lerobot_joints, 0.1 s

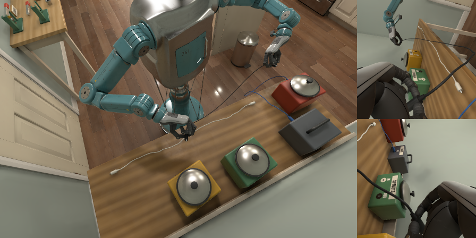R joints -12 61 17 135 56 -40 -30, 457 -317 194, 69 -13 -71, 48 81 32, 2, tips 18 34 106, 18 58 108, 7 45 63. L joints 23 71 -16 117 109 -51 -86, 454 262 182, 59 -21 -78, 12 98 -17, 2, tips 17 -34 106, 21 -57 108, 6 -45 61. Torso joints 338. Base. Camera 629 -466 826, -37 25 -89, 64 76 -5
{"right_j1.pos": -12.2, "right_j2.pos": 61.2, "right_j3.pos": 17.4, "right_j4.pos": 135.3, "right_j5.pos": 55.9, "right_j6.pos": -40.1, "right_j7.pos": -29.9, "right_grip.pos": 3, "right_thumb_x.pos": 17.9, "right_thumb_y.pos": 34.0, "right_thumb_z.pos": 105.8, "right_index_x.pos": 18.4, "right_index_y.pos": 57.6, "right_index_z.pos": 107.6, "right_middle_x.pos": 6.5, "right_middle_y.pos": 45.3, "right_middle_z.pos": 62.5, "left_j1.pos": 23.1, "left_j2.pos": 70.8, "left_j3.pos": -15.9, "left_j4.pos": 116.9, "left_j5.pos": 109.1, "left_j6.pos": -51.3, "left_j7.pos": -85.7, "left_grip.pos": 2, "left_thumb_x.pos": 16.9, "left_thumb_y.pos": -34.1, "left_thumb_z.pos": 106.1, "left_index_x.pos": 21.2, "left_index_y.pos": -57.4, "left_index_z.pos": 107.9, "left_middle_x.pos": 6.4, "left_middle_y.pos": -45.3, "left_middle_z.pos": 61.3, "t1.pos": 338.5, "forward.pos": 0.0, "left.pos": 0.0, "turn_left.pos": 0.0}

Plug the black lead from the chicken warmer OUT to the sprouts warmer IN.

{"right_j1.pos": 7.2, "right_j2.pos": 60.4, "right_j3.pos": -3.4, "right_j4.pos": 136.5, "right_j5.pos": 47.2, "right_j6.pos": -47.0, "right_j7.pos": -23.9, "right_grip.pos": 1, "right_thumb_x.pos": 19.9, "right_thumb_y.pos": 52.0, "right_thumb_z.pos": 95.8, "right_index_x.pos": 22.4, "right_index_y.pos": 39.6, "right_index_z.pos": 94.6, "right_middle_x.pos": 6.5, "right_middle_y.pos": 45.3, "right_middle_z.pos": 62.6, "left_j1.pos": 20.4, "left_j2.pos": 72.2, "left_j3.pos": -13.8, "left_j4.pos": 115.2, "left_j5.pos": 112.0, "left_j6.pos": -52.8, "left_j7.pos": -91.1, "left_grip.pos": 0, "left_thumb_x.pos": 18.4, "left_thumb_y.pos": -43.8, "left_thumb_z.pos": 101.4, "left_index_x.pos": 20.9, "left_index_y.pos": -46.4, "left_index_z.pos": 101.5, "left_middle_x.pos": 6.4, "left_middle_y.pos": -45.3, "left_middle_z.pos": 61.2, "t1.pos": 338.9, "forward.pos": 0.0, "left.pos": 0.1, "turn_left.pos": 0.0}
